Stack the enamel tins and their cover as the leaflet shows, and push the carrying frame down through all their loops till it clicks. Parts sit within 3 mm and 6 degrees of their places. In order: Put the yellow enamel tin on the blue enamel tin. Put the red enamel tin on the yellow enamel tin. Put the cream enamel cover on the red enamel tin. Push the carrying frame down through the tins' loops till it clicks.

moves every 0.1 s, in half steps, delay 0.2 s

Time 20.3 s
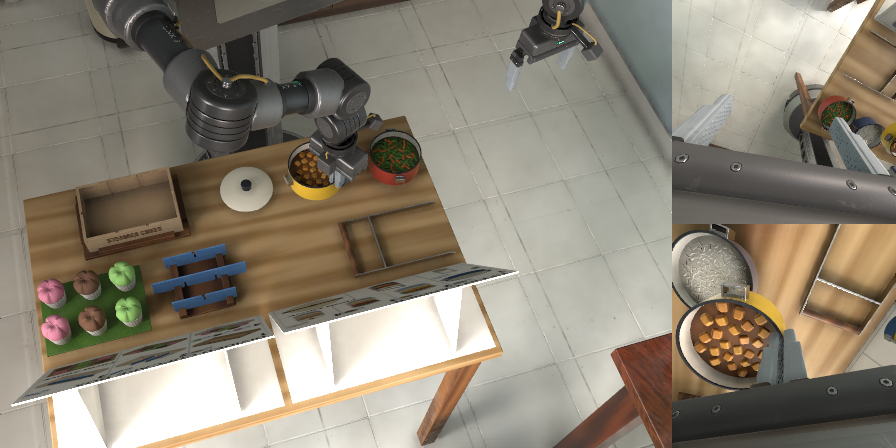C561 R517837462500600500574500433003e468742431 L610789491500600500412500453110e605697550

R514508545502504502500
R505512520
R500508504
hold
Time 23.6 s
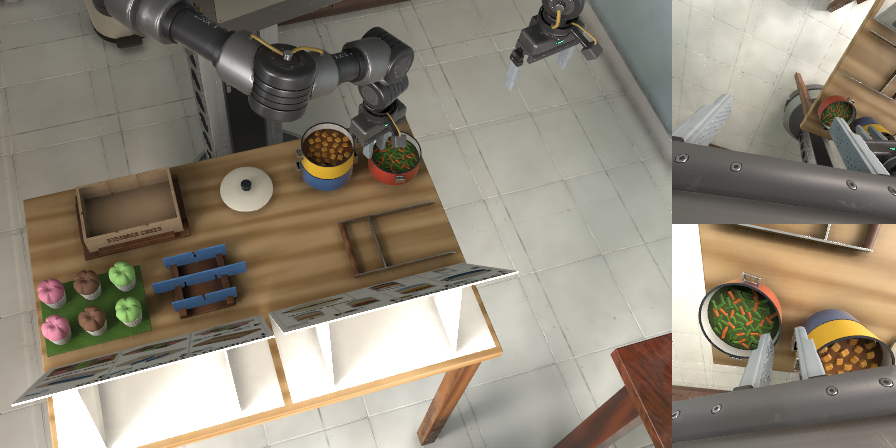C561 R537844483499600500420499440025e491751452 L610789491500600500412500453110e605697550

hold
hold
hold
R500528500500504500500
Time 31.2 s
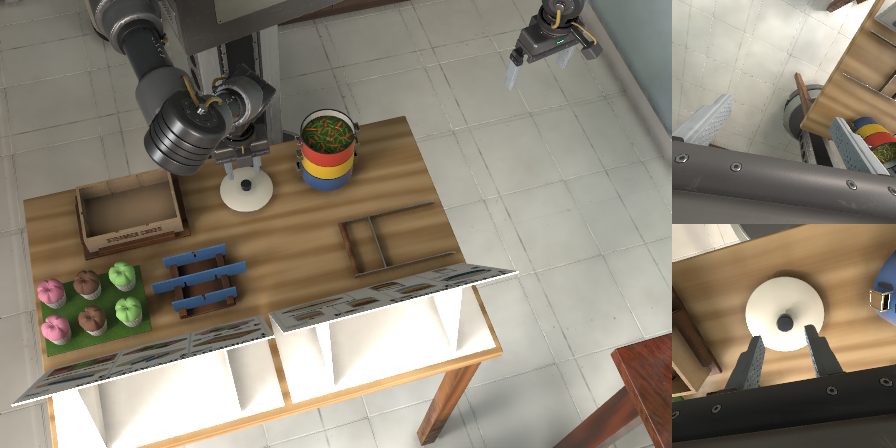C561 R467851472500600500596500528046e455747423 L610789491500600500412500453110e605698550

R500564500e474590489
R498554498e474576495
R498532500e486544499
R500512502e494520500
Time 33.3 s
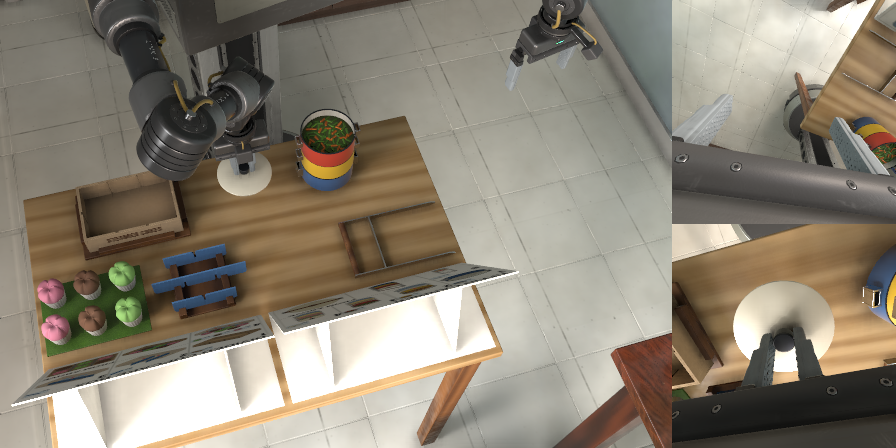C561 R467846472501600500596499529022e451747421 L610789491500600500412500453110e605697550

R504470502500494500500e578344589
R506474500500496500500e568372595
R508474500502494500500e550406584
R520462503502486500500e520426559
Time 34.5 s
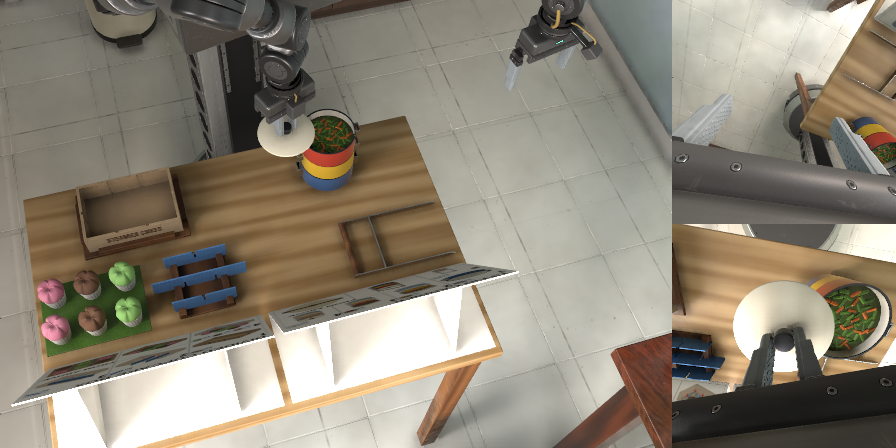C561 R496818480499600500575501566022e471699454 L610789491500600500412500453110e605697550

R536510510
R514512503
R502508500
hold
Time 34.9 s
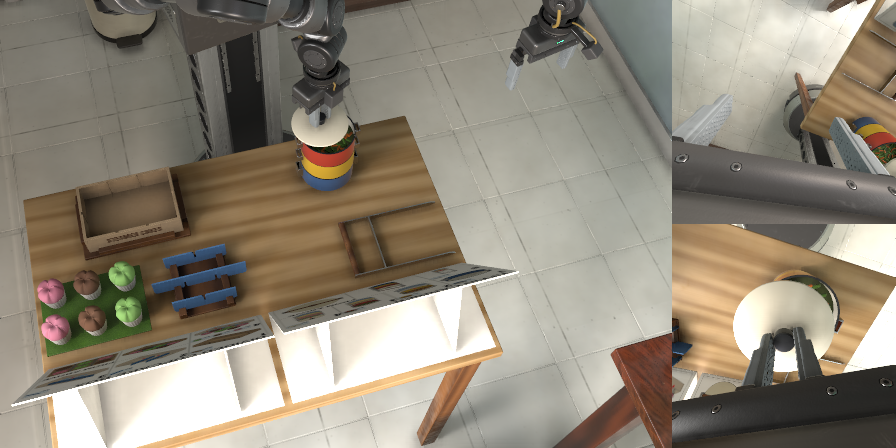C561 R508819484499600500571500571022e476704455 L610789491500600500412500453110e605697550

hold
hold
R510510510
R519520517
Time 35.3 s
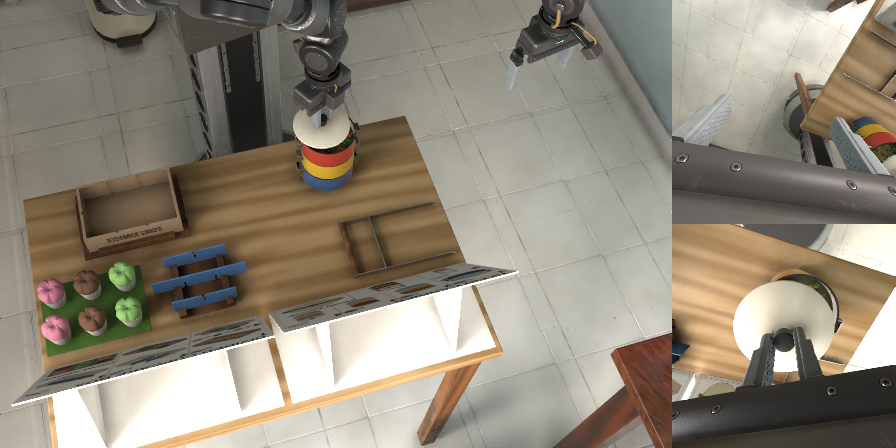C561 R508820484500600500571500570022e477704455 L610789491500600500412500453110e605697550

R519532517502498500500e526540497
R512536511e519552481
R504534504e513546481
R500526500
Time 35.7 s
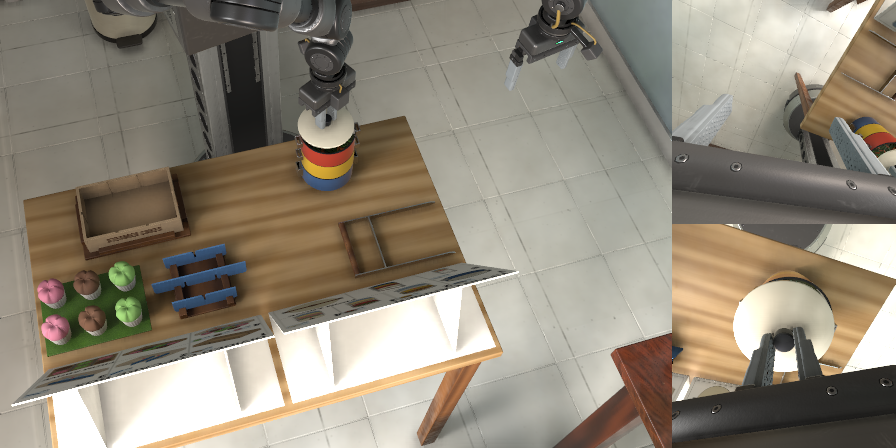C561 R511823486500600500571500571022e480708456 L610789491500600500412500453110e605697550

hold
R500502502500500500520
R500500502
hold
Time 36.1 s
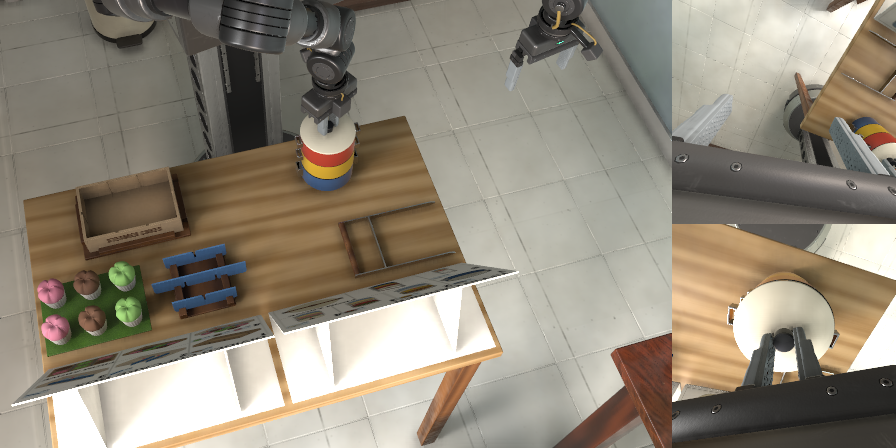C561 R511829487500600501571499571022e482715453 L610789491500600500412500453110e605697550

hold
hold
hold
hold
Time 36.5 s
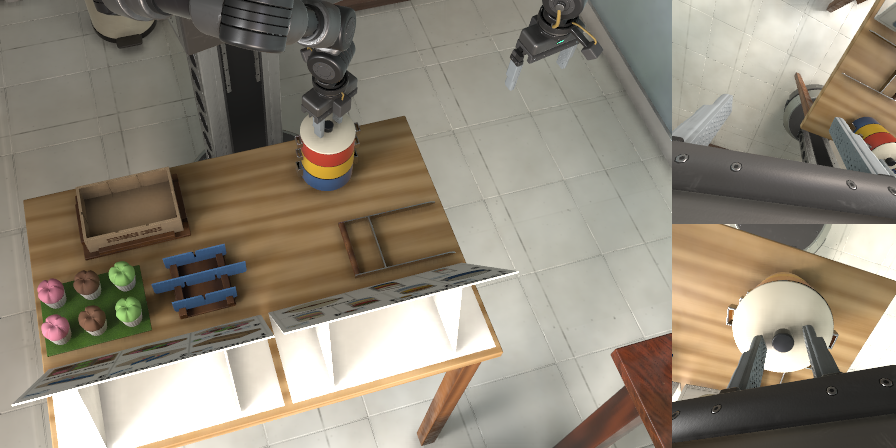C561 R511829487500600501571500571042e482715453 L610789491500600500412500453110e605697550

R500480496500500500486
R503464484500502500500
R512468449502508502500
R518490415504514504500
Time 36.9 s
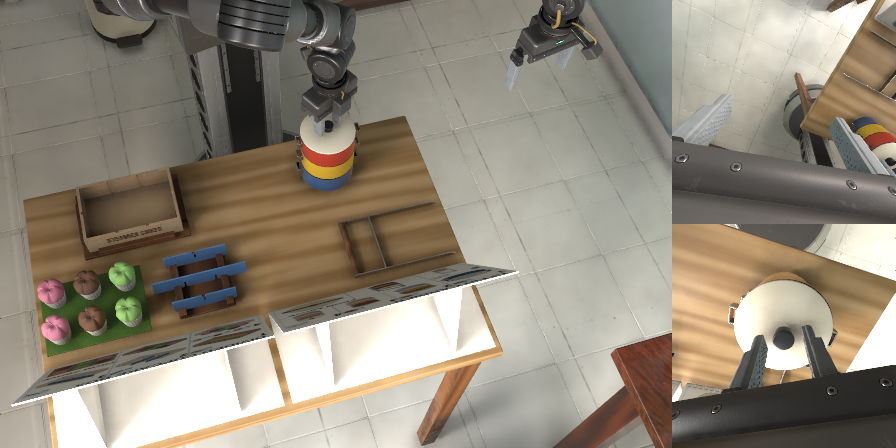C561 R512825486500600501571500571028e480712453 L610789491500600500412500453110e605697550

R525516391508524508500
R529538383512532509500
R531554383516536511500
R529560385516536509500
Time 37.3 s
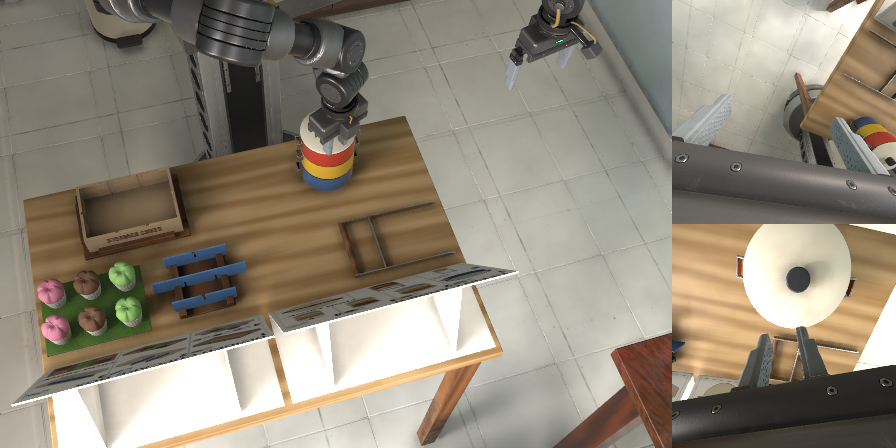C561 R516827466496600507581500559028e474717443 L610789491500600500412500453110e605697550

R527566389516538509500
R526570397514536507500
R524580409510528506500
R521584425506518502500
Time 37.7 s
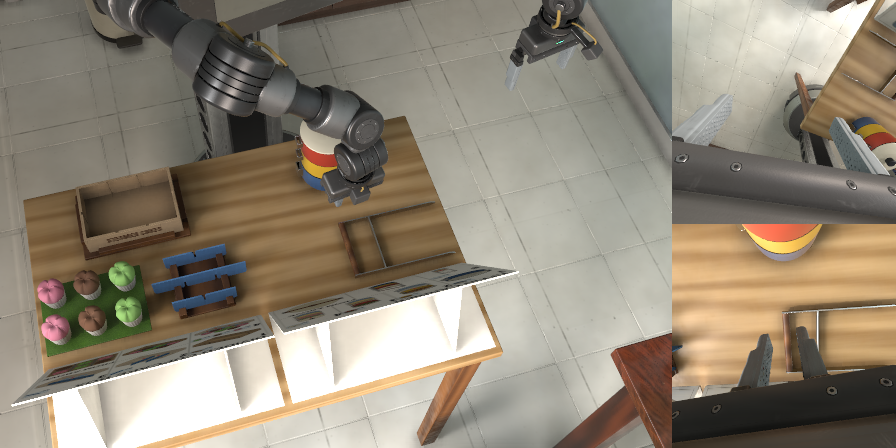C561 R521838446492598519592500539028e474729438 L610789491500600500412500453110e605697550

R512570457504510500500
R505550486
R502526500
R500510502
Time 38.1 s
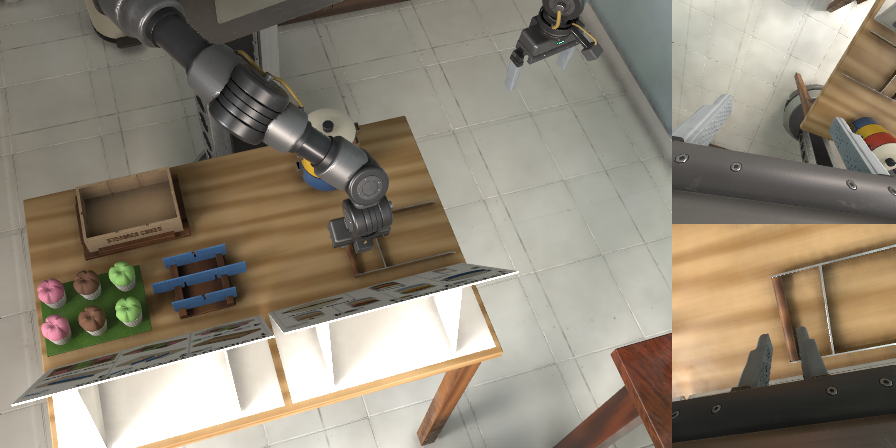C561 R525854433493596526596500527028e479749438 L610789491500600500412500453110e605697550

hold
hold
hold
R498526506
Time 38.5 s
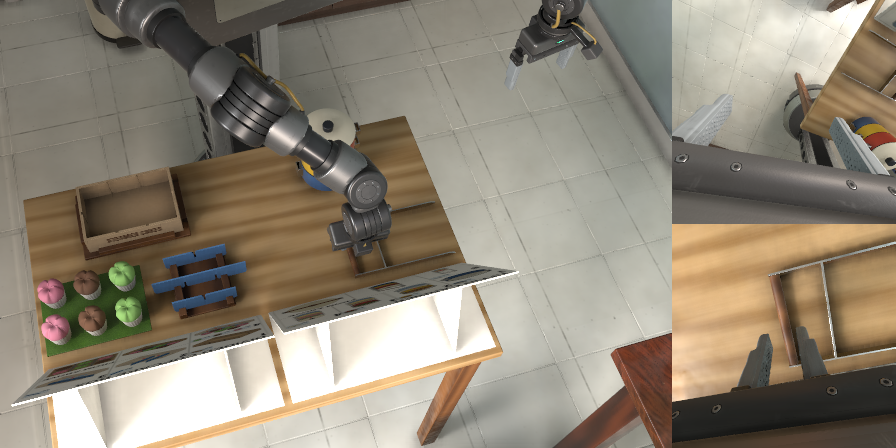C561 R525856433493597525596500528028e479750438 L610789491500600500412500453110e605697550

R497550512
R495562516
R497550512
R498532508498500500500
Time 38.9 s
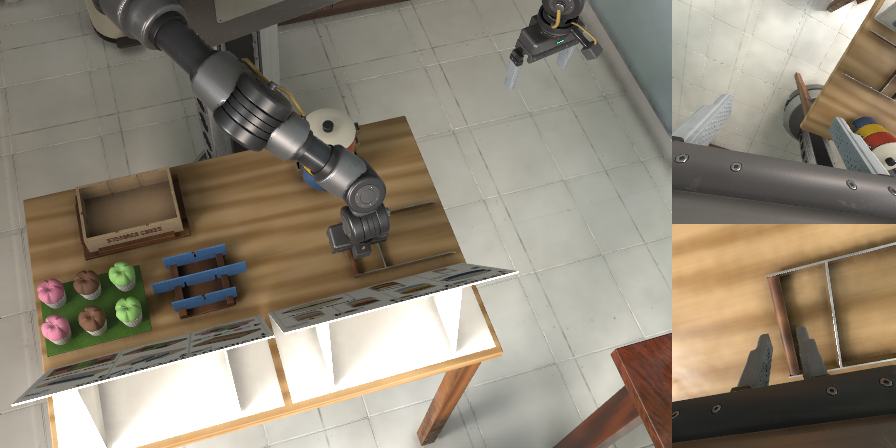C561 R524862435493596525596500528028e480754439 L610789491500600500412500453110e605697550

hold
hold
R498498500500500500472
R500500500
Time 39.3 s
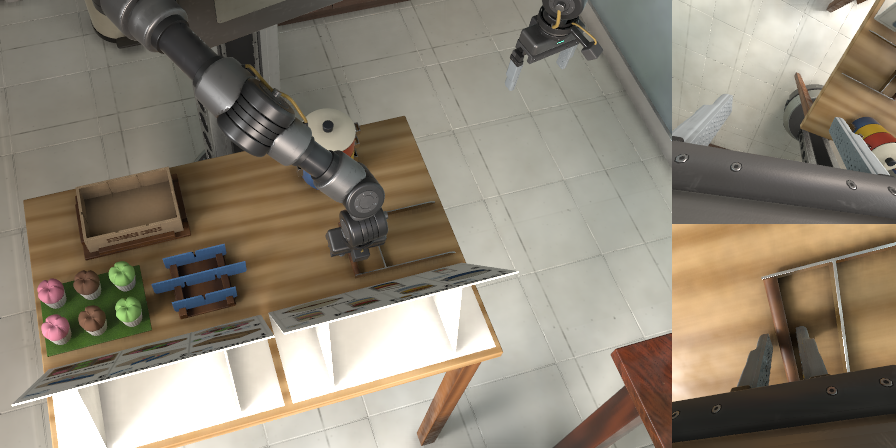C561 R524867436493597524596500528028e480759440 L610789491500600500412500453110e605697550

R500500500
hold
hold
hold
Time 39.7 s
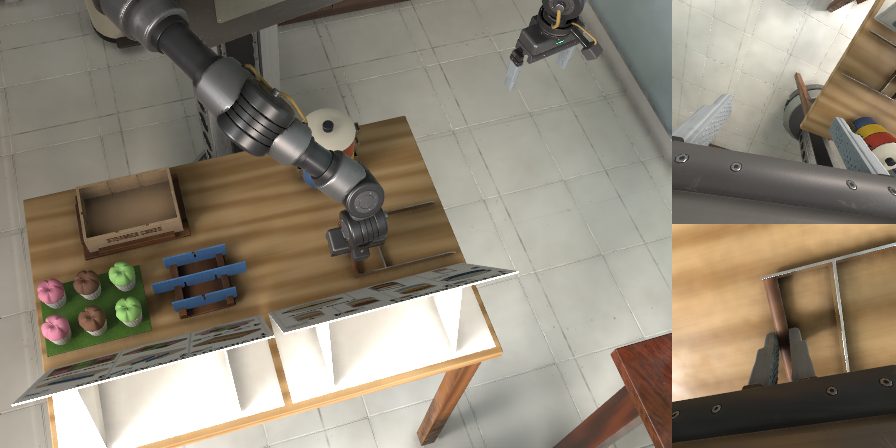C561 R524867436493597525596500528013e480759440 L610789491500600500412500453110e605697550

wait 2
R500476500
R500448500
R500412502
R498390504
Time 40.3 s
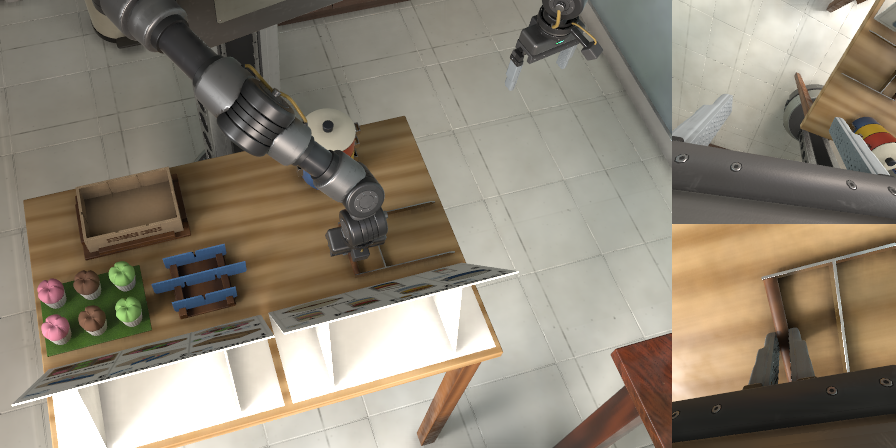C561 R524866436493597525596500528013e480758440 L610789491500600500412500453110e605697550

R496372506502504500500
R497374512502512500500
R499378516502540500500
R499390518502570500500
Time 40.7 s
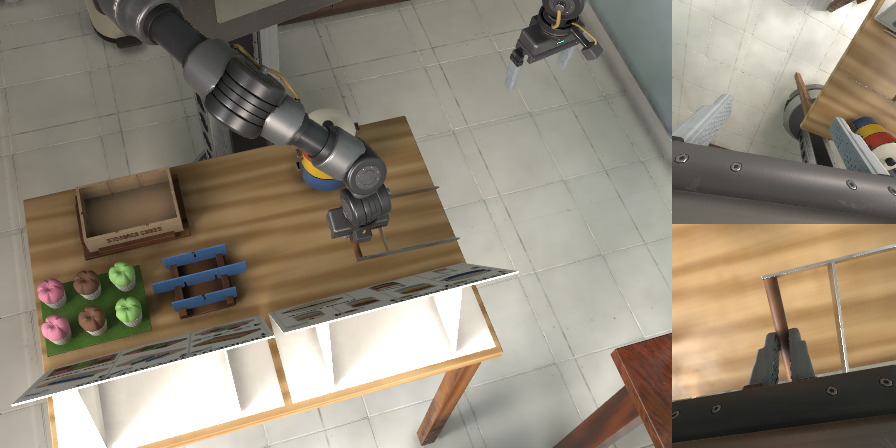C561 R524843437494597525597500526013e474735437 L610789491500600500412500453110e605697550

R499400520502592500500
R497410522500598500500
R497418526502600500500
R495420530504598502500
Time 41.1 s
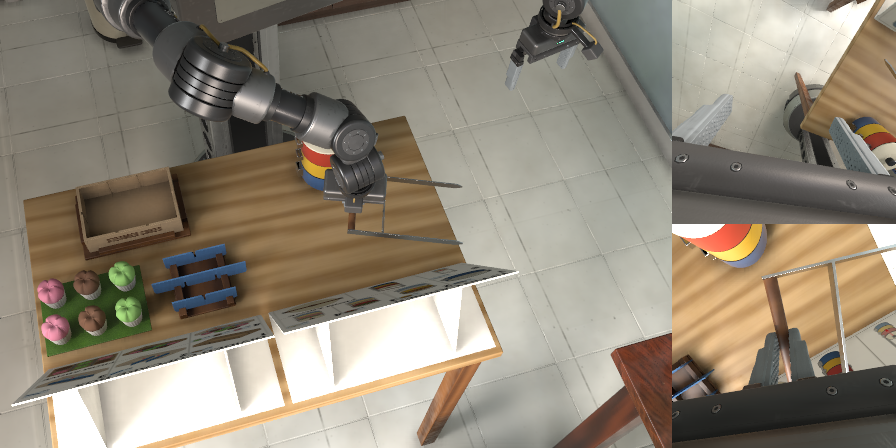C561 R524821441506597525597500476013e459724430 L610789491500600500412500453110e605697550

R493426534514594511500
R492430538527588521500e476480497
R488442543543570528500
R488446545555550530500
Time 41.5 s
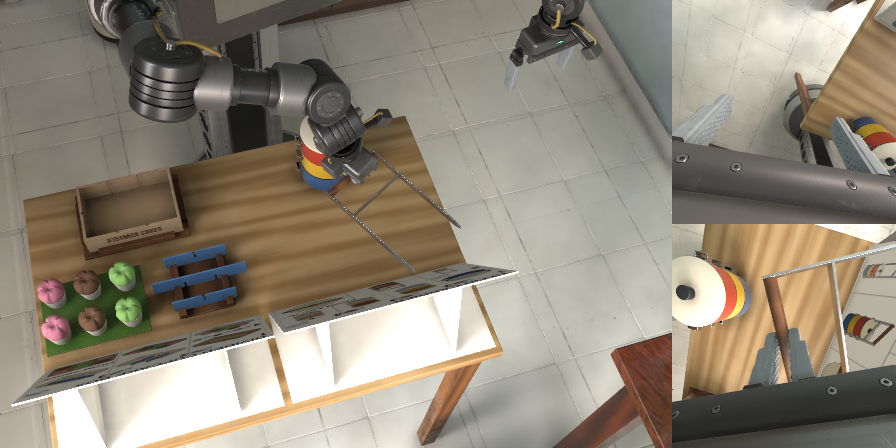C561 R523807446517596520566504425013e451720427 L610789491500600500412500453110e605697550

R488450547565532527500
R488452547569520525500
R486452549569510523500
R486452551567502519500
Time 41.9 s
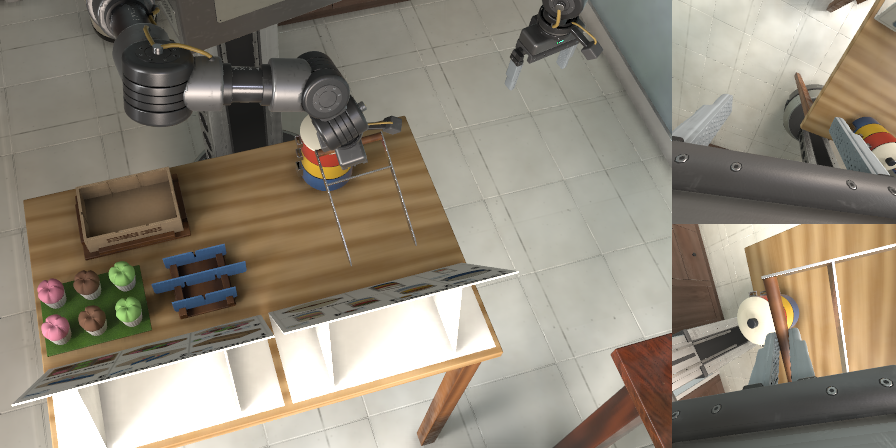C561 R520795455511587547529542414013e448722425 L610789491500600500412500453110e605697550

R486452553569500519500
R486454551569500519500
R486454551569500519500
R484456551567500519500
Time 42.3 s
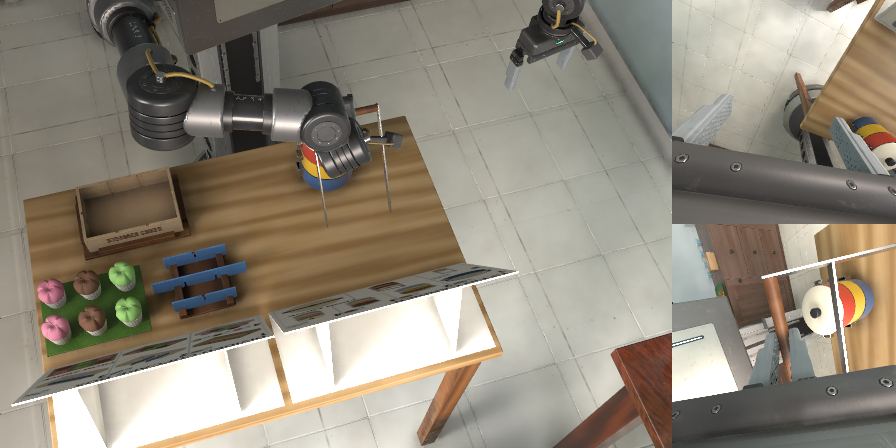C561 R517784466502552585515584448013e449737422 L610789491500600500412500453110e605697550

R482460557561498517500
R483466561551500514500
R483482563532500507500
R482502557514500503500
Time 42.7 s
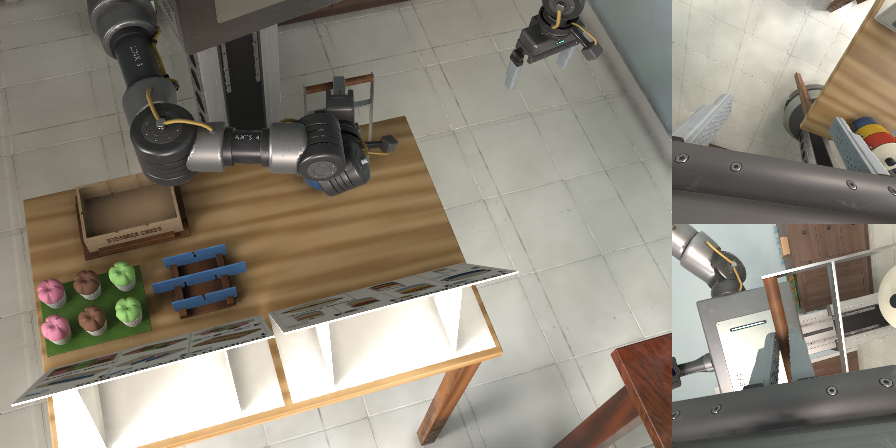C561 R514776477497511599503599489013e446761420 L610789491500600500412500453110e605697550

R488518541504500502500
R493524520
R498518506
hold
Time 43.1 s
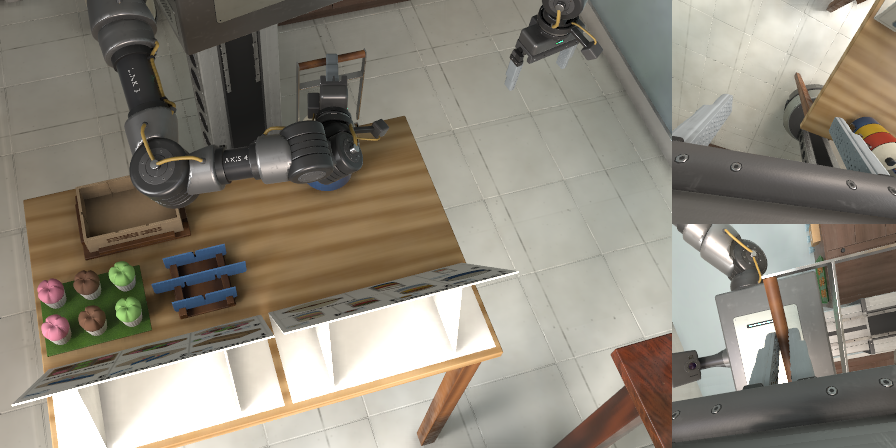C561 R511777487497501600500600499013e444775421 L610789491500600500412500453110e605697550

R500502500
hold
hold
R500498500496500498500
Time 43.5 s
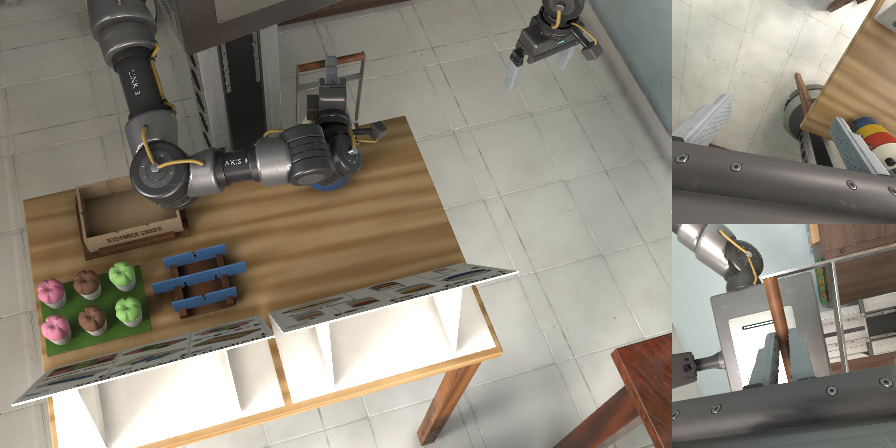C561 R511778487497501600500600499013e444776421 L610789491500600500412500453110e605697550

R500498498492500496500
R500500498492500496500
hold
hold
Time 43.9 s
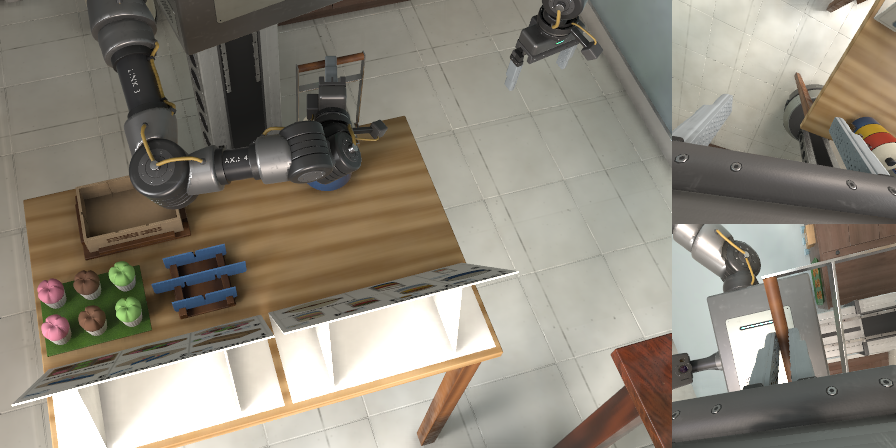C561 R511778487497505600502600495013e444773421 L610789491500600500412500453110e605697550

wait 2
R498500500
R498502502
R498508502
R500510500
R500512500
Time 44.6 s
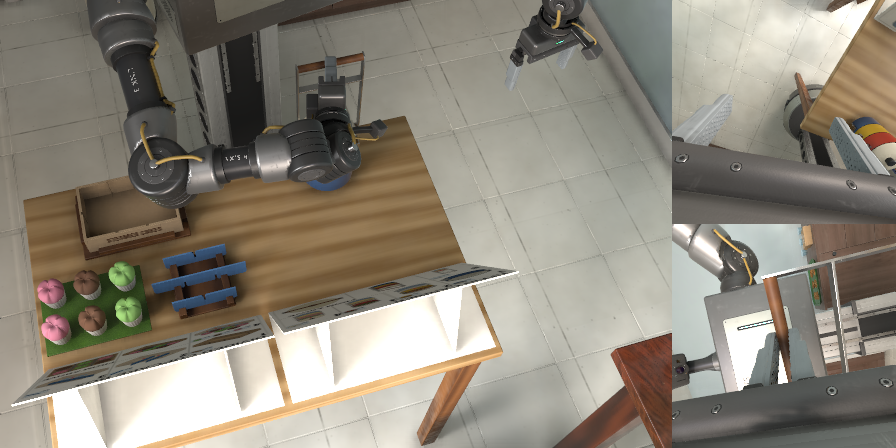C561 R511779487497506600502600494013e444773421 L610789491500600500412500453110e605697550

R500512500
R498512500
R498510500
R500512500
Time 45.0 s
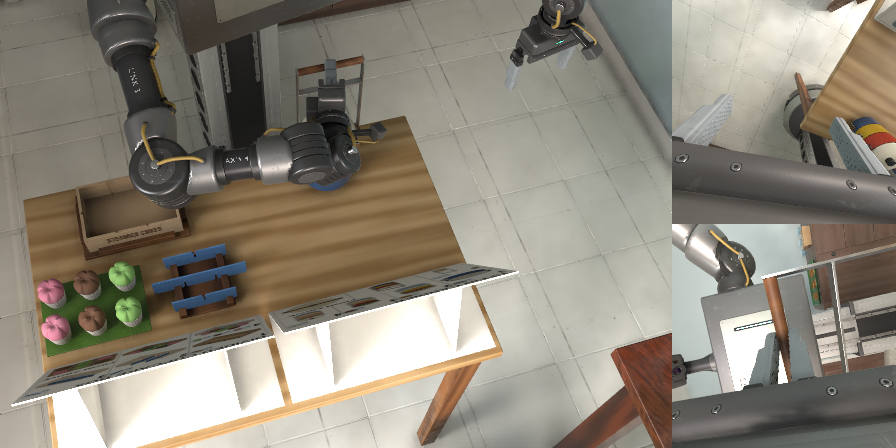C561 R511781487497506600502600494013e444773421 L610789491500600500412500453110e605697550

R500512500
R500512500
R500512500
R500512500
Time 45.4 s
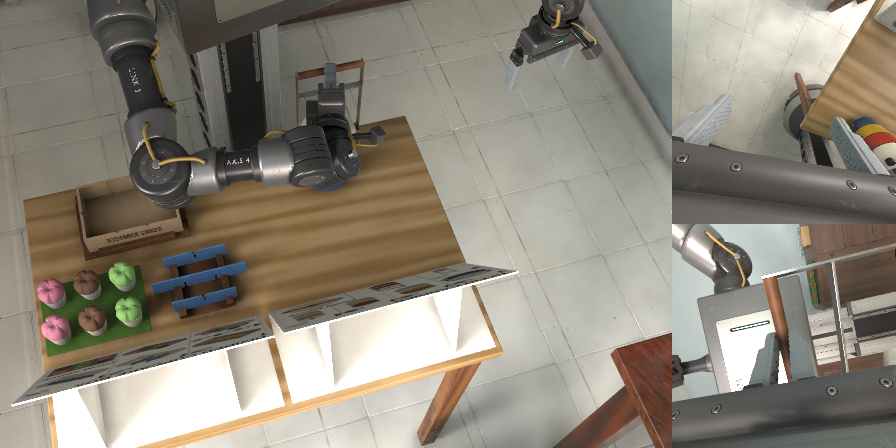C561 R511784487497506600502600494013e444774421 L610789491500600500412500453110e605697550

R500510500
R500510500
R500512502
R500512502
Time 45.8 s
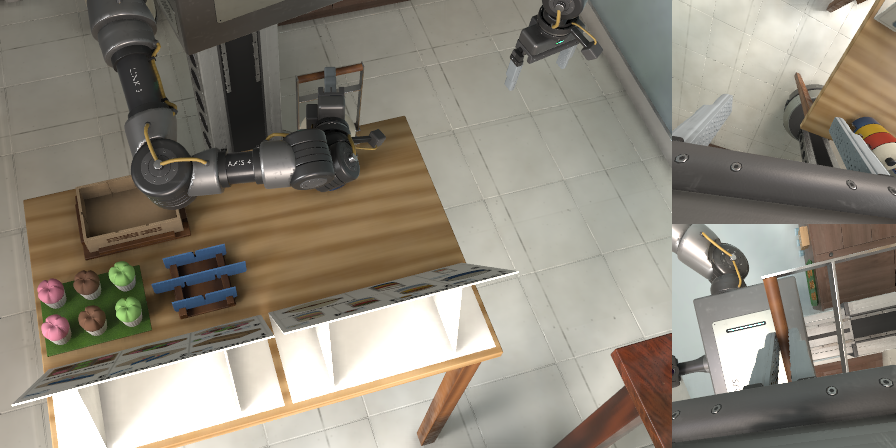C561 R511786487497506600502600494013e444774421 L610789491500600500412500453110e605697550

R498512500
R498512500
R498512500
R500510500
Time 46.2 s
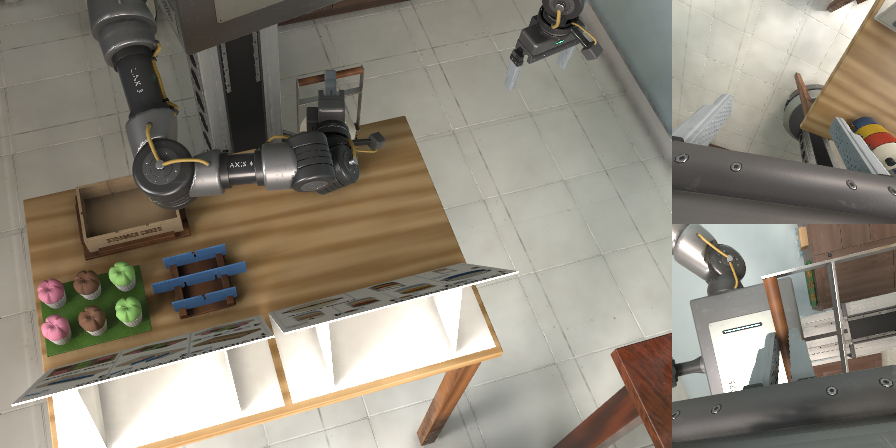C561 R511789487497506600502600494013e444775421 L610789491500600500412500453110e605697550

R500510500
R500512500
R500512500
R500512500
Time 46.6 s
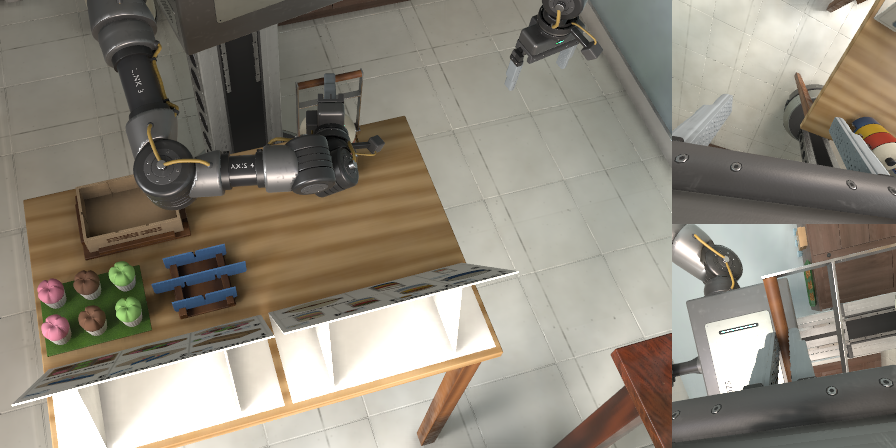C561 R511791487497506600502600494013e445775422 L610789491500600500412500453110e605697550

R500512500
R500512500
R498512500
R498512500
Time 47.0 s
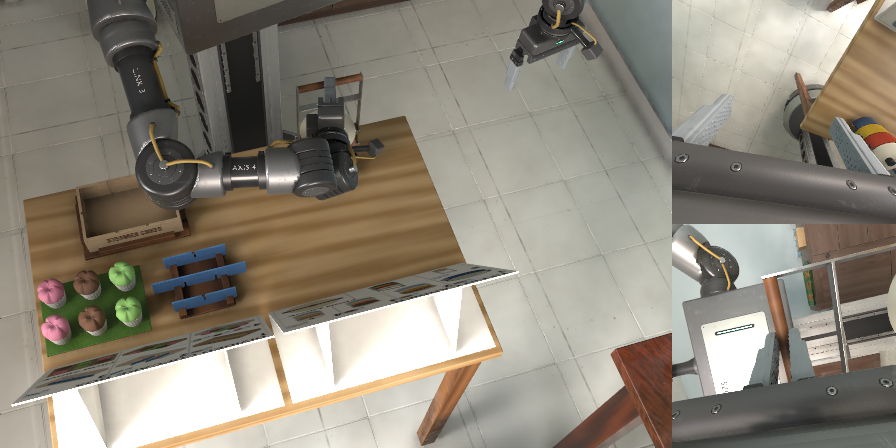C561 R511794487497506600502600494013e445776422 L610789491500600500412500453110e605697550

R500510500
R500510500
R500512500
R500512500
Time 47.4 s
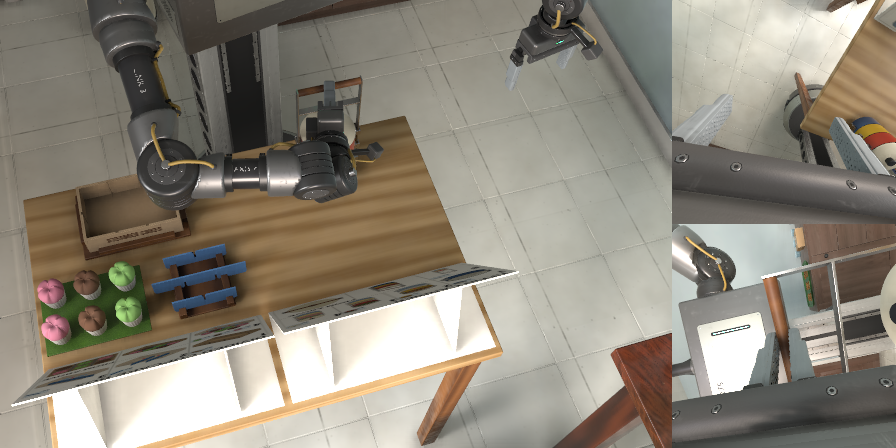C561 R511796487497506600502600494013e445776422 L610789491500600500412500453110e605697550

R500512502
R498512502
R498512500
R500510500
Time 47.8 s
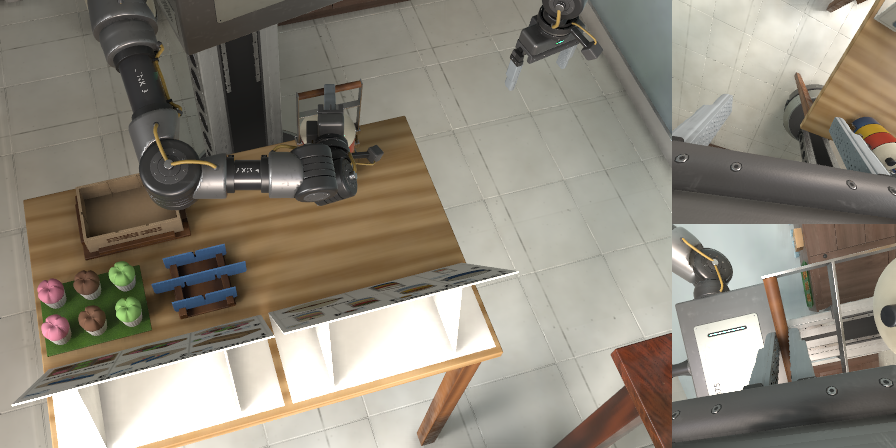C561 R511799487497506600502600494013e446776422 L610789491500600500412500453110e605697550

R500510500
R500512500
R500512500
R500512500
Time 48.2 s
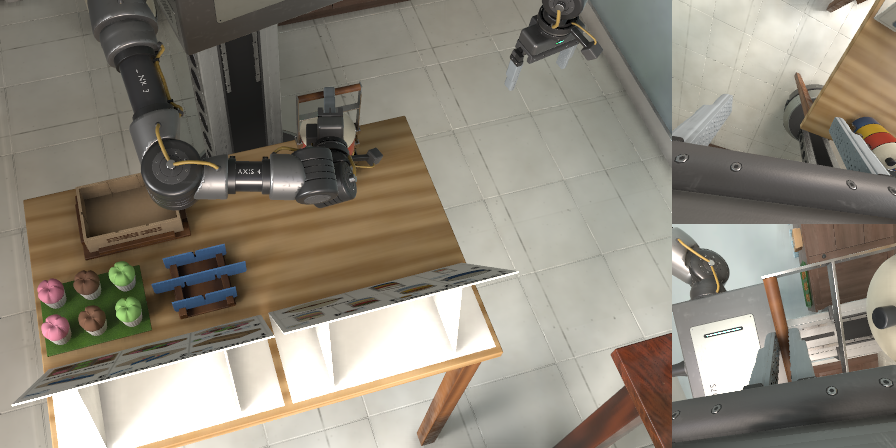C561 R511801487497506600502600494013e446777423 L610789491500600500412500453110e605697550

R500512500
R500512500
R500512502
R498510502
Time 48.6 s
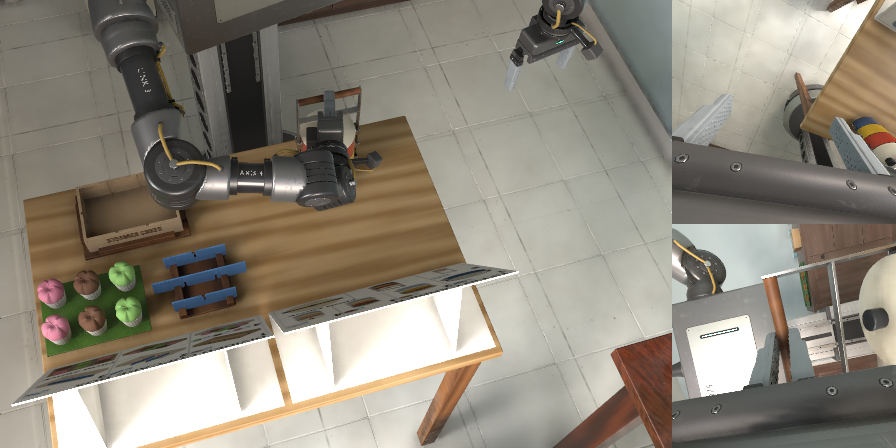C561 R511804487497506600502600494013e447777423 L610789491500600500412500453110e605697550

R498510500
R500512498
R500512500
R500512500
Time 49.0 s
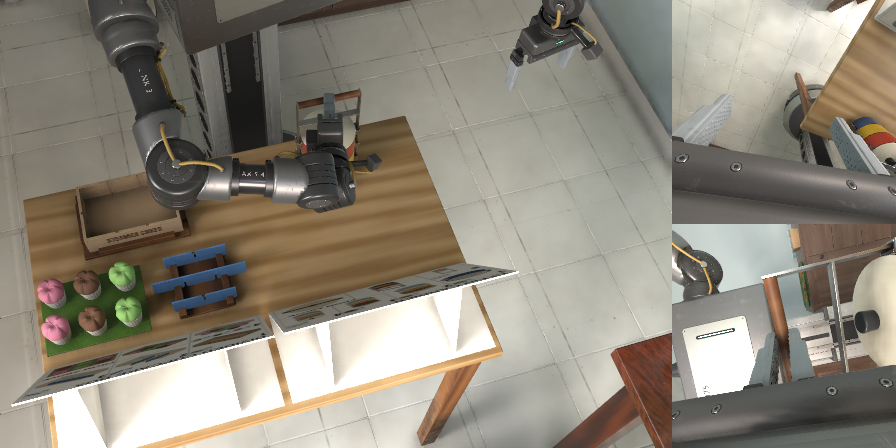C561 R511806487497506600502600494013e447778423 L610789491500600500412500453110e605697550

R500512500
R500510500
R498508502
R498508502
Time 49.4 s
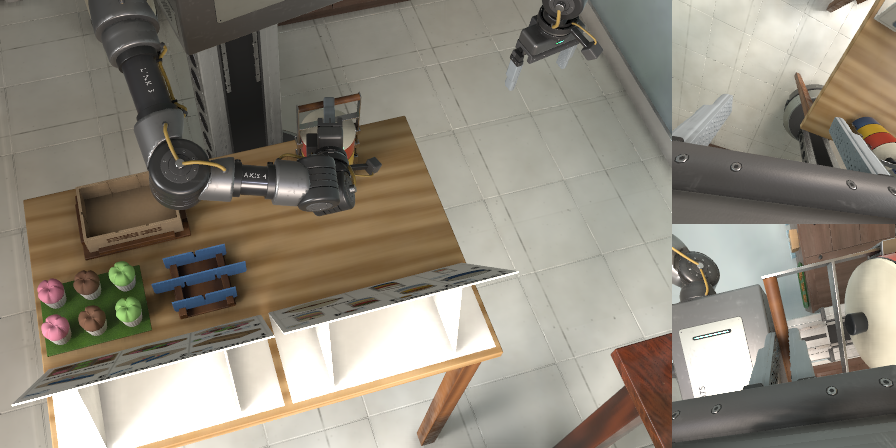C561 R511809487497506600502600494013e448778424 L610789491500600500412500453110e605697550

R500506500
R500506500
R500508500
R498510502
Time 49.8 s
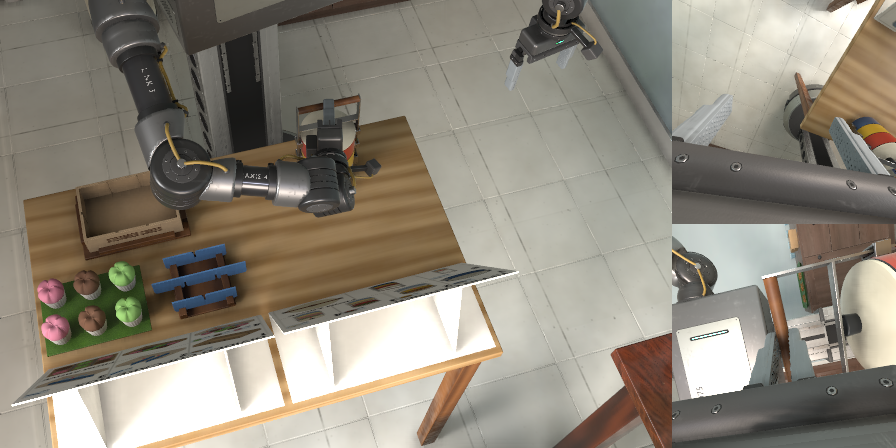C561 R511810487497505600502600495013e449778424 L610789491500600500412500453110e605697550

R500500500500500500500
R498500500
hold
hold
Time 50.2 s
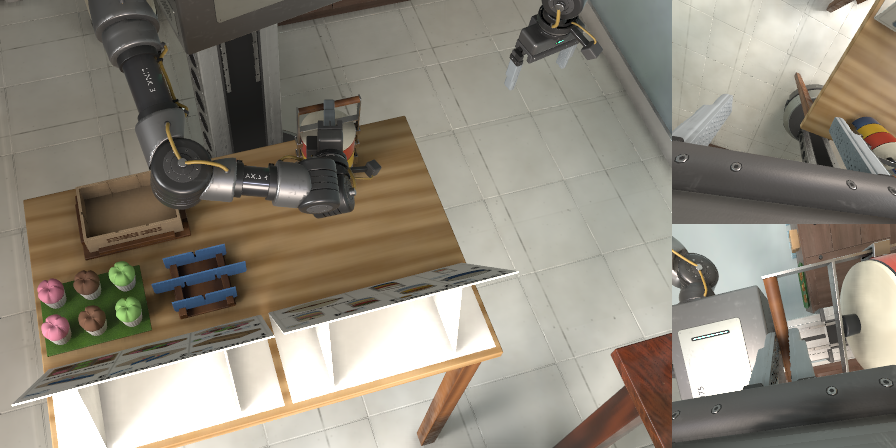C561 R511810487498505600501600495013e449778424 L610789491500600500412500453110e605697550

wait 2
R498498500
R498496502
hold
R498494500500498500500
hold
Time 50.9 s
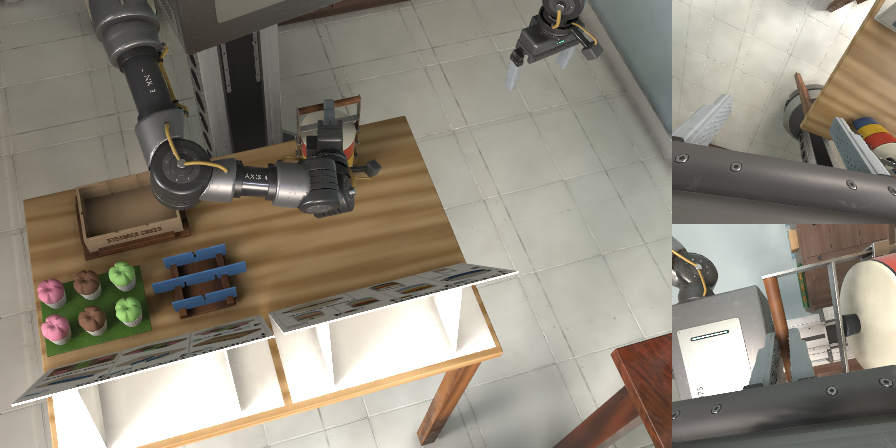C561 R511810487498505600502600495013e448778424 L610789491500600500412500453110e605697550

hold
hold
R500496502
R500498502502500500515
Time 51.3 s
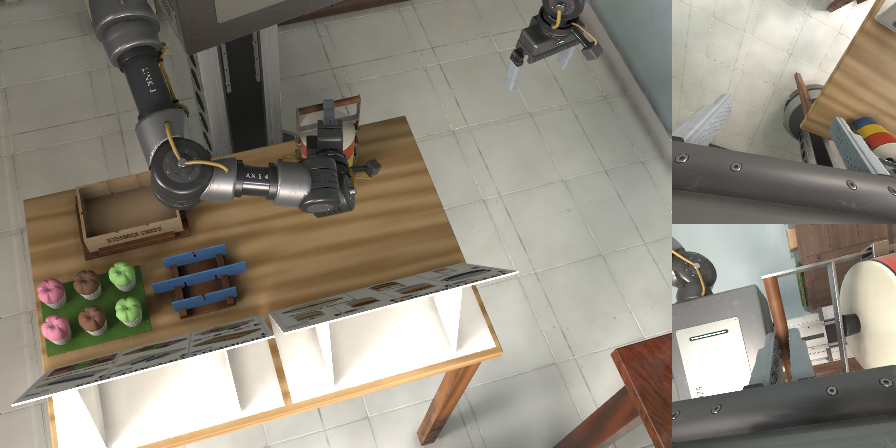C561 R511810487497506600502600494013e449778424 L610789491500600500412500453110e605697550

R500500502
hold
hold
hold
hold
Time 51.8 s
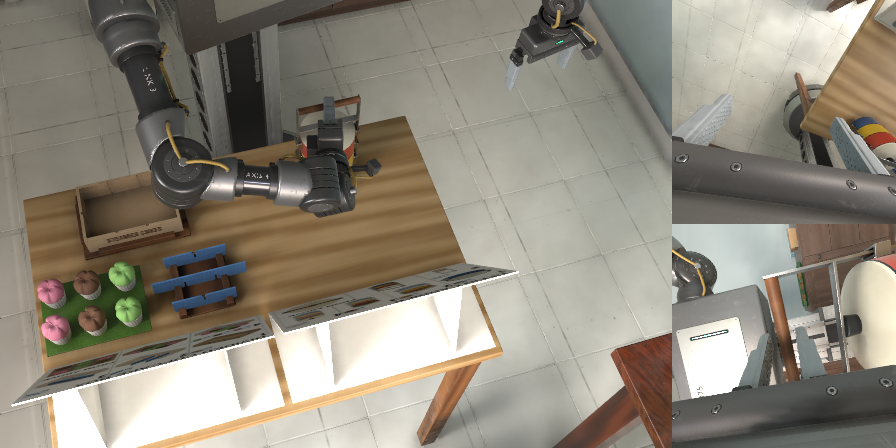C561 R511810487497506600502600495028e449778424 L610789491500600500412500453110e605697550

R498500496
R499498480
R500498462500500500540
R502496440500500500540
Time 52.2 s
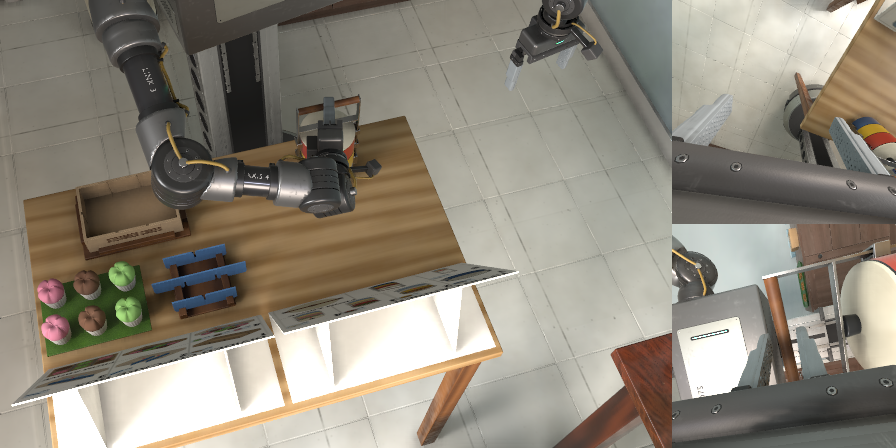C561 R511810487497505600502600495028e449778424 L610789491500600500412500453110e605697550

R503492422500500500540
R504484412498500500540
R502478414498500500527
R501468422
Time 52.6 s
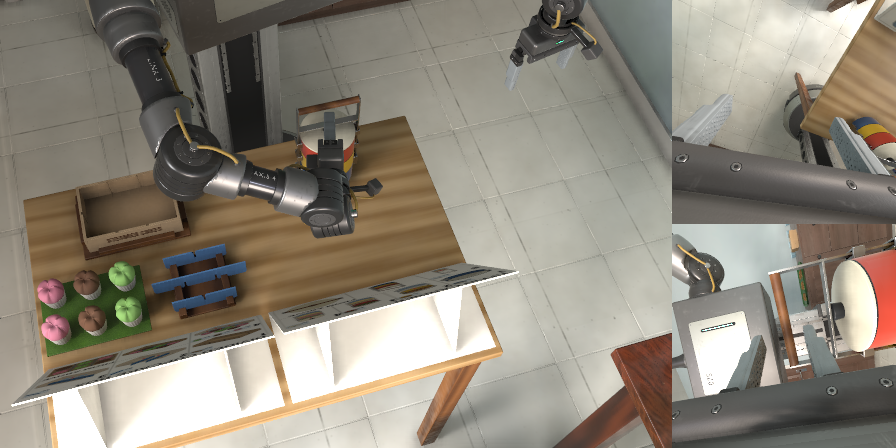C561 R512808471497505600502600495057e455765423 L610789491500600500412500453110e605697550

R499460436
R500458460
R501464480
R500480496
